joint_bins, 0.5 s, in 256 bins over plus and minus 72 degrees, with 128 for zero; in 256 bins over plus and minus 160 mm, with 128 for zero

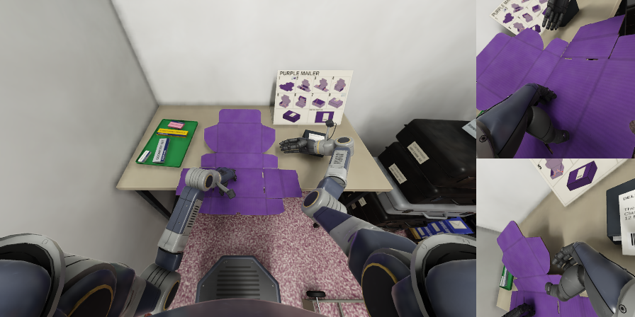R joints 14 45 29 43 42 -90 14, 612 -217 905, -9 98 -19, 85 -3 -52, 40, tips 15 19 124, 21 74 125, 4 74 125, -13 75 122, -28 76 109. L joints -10 6 -8 99 10 -71 -15, 447 46 817, -1 1 -100, -83 55 1, 77, tips 15 -7 126, 21 -98 126, 4 -99 124, -12 -97 121, -28 -98 106. Torso joints 605. Base. Head 0 52. Camera 106 -2 1459, 62 0 -79, 0 -100 0

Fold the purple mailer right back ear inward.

125 129 113 140 113 128 120 106 128 128 128 128 128 128 128 128 128 128 128 128 128 128 128 128 128 128 128 128 128 128 207 127 141 128 129 122 127 128 125 128 128 128 128 128 128 128 128 128 128 128 128 128
